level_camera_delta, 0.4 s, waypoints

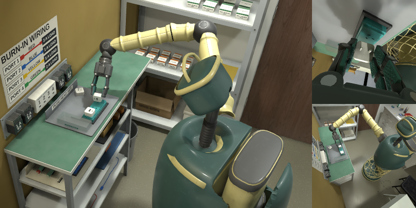R -180 1114 1422, -13 76 -64, 98 1 -19, 41. Base. Camera 1203, 6 63 77, 100 -9 0

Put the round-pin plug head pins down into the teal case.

R506510504479516506490
